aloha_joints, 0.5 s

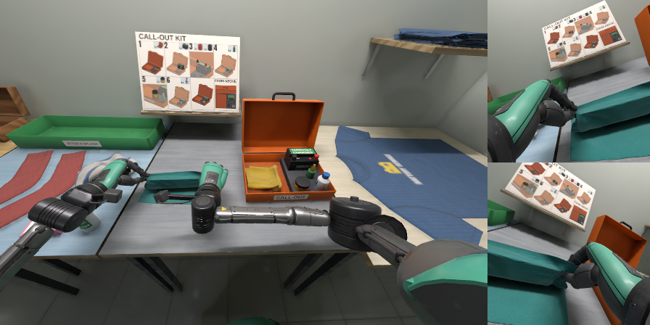R joints 56 25 -78 108 -21 -92 100, 566 -32 859, 60 0 -80, 74 -38 55, 0, tips 14 39 125, 25 48 125, 6 50 126, -11 43 56, -22 42 51. L joints 22 45 -24 109 27 -28 42, 609 175 874, 48 -41 -78, -85 2 -53, 0, tips 13 -38 125, 24 -46 124, 6 -49 125, -10 -43 56, -22 -42 51. Torso joints 220. Base. Head -16 33. Camera 165 -24 1277, 71 -23 -66, -27 -96 4
[0.388, 0.792, -0.419, 1.910, 0.470, -0.487, 0.726, 0.00, 0.013, -0.038, 0.125, 0.024, -0.046, 0.124, 0.006, -0.049, 0.125, -0.010, -0.043, 0.056, -0.022, -0.042, 0.051, 0.978, 0.443, -1.355, 1.883, -0.372, -1.604, 1.753, 0.00, 0.014, 0.039, 0.125, 0.025, 0.048, 0.125, 0.006, 0.050, 0.126, -0.011, 0.043, 0.056, -0.022, 0.042, 0.051, 0.220, 0.000, 0.000, 0.000, -0.280, 0.570]

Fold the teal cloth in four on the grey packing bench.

[0.749, 0.745, -0.588, 1.705, 0.749, -0.621, 0.594, 0.00, 0.017, -0.058, 0.117, 0.021, -0.039, 0.122, 0.005, -0.042, 0.121, -0.011, -0.043, 0.056, -0.021, -0.041, 0.051, 1.042, 0.487, -1.234, 1.840, -0.179, -1.460, 1.715, 0.00, 0.017, 0.055, 0.119, 0.022, 0.041, 0.122, 0.005, 0.042, 0.122, -0.011, 0.044, 0.055, -0.022, 0.042, 0.051, 0.221, 0.000, 0.000, 0.000, -0.279, 0.570]
